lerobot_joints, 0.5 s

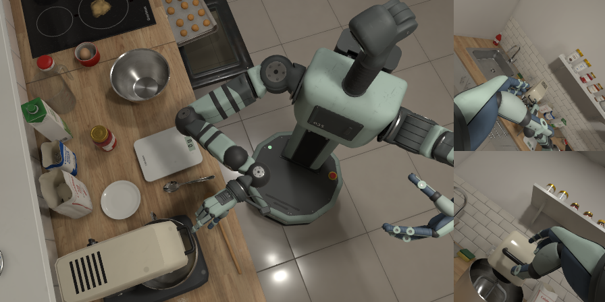R joints 68 43 125 125 27 104 -77, 568 -204 1228, 75 -23 -62, 50 -41 76, 38, tips 12 7 105, 13 78 104, 6 36 62, -8 33 56. L joints 148 50 102 82 68 -39 38, 407 132 1573, 0 -100 -7, -91 -3 42, 81, tips 13 10 103, 18 -89 104, 3 -89 105, -11 -90 102. Torso joints 811. Camera 658 -88 2235, -29 -14 -95, -44 90 0
{"right_j1.pos": 67.8, "right_j2.pos": 42.5, "right_j3.pos": 125.2, "right_j4.pos": 125.3, "right_j5.pos": 27.1, "right_j6.pos": 103.9, "right_j7.pos": -76.6, "right_grip.pos": 47, "right_thumb_x.pos": 12.5, "right_thumb_y.pos": 6.9, "right_thumb_z.pos": 104.8, "right_index_x.pos": 13.3, "right_index_y.pos": 78.0, "right_index_z.pos": 104.2, "right_middle_x.pos": 5.6, "right_middle_y.pos": 36.4, "right_middle_z.pos": 61.7, "right_ring_x.pos": -8.2, "right_ring_y.pos": 33.4, "right_ring_z.pos": 55.6, "left_j1.pos": 148.2, "left_j2.pos": 49.8, "left_j3.pos": 102.2, "left_j4.pos": 82.5, "left_j5.pos": 67.9, "left_j6.pos": -38.6, "left_j7.pos": 37.7, "left_grip.pos": 100, "left_thumb_x.pos": 12.6, "left_thumb_y.pos": 10.3, "left_thumb_z.pos": 103.3, "left_index_x.pos": 17.8, "left_index_y.pos": -89.0, "left_index_z.pos": 104.3, "left_middle_x.pos": 3.3, "left_middle_y.pos": -89.5, "left_middle_z.pos": 105.3, "left_ring_x.pos": -10.6, "left_ring_y.pos": -90.1, "left_ring_z.pos": 102.1, "t1.pos": 811.5}

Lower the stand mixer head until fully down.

{"right_j1.pos": 73.1, "right_j2.pos": 42.7, "right_j3.pos": 125.7, "right_j4.pos": 130.8, "right_j5.pos": 23.8, "right_j6.pos": 102.1, "right_j7.pos": -81.7, "right_grip.pos": 75, "right_thumb_x.pos": 12.5, "right_thumb_y.pos": -10.1, "right_thumb_z.pos": 103.6, "right_index_x.pos": 12.8, "right_index_y.pos": 88.0, "right_index_z.pos": 104.3, "right_middle_x.pos": 5.6, "right_middle_y.pos": 36.4, "right_middle_z.pos": 61.5, "right_ring_x.pos": -8.2, "right_ring_y.pos": 33.4, "right_ring_z.pos": 55.7, "left_j1.pos": 148.2, "left_j2.pos": 49.7, "left_j3.pos": 102.1, "left_j4.pos": 82.3, "left_j5.pos": 67.9, "left_j6.pos": -38.6, "left_j7.pos": 37.6, "left_grip.pos": 100, "left_thumb_x.pos": 12.6, "left_thumb_y.pos": 10.3, "left_thumb_z.pos": 103.3, "left_index_x.pos": 17.8, "left_index_y.pos": -89.0, "left_index_z.pos": 104.3, "left_middle_x.pos": 3.3, "left_middle_y.pos": -89.5, "left_middle_z.pos": 105.3, "left_ring_x.pos": -10.6, "left_ring_y.pos": -90.1, "left_ring_z.pos": 102.1, "t1.pos": 810.8}
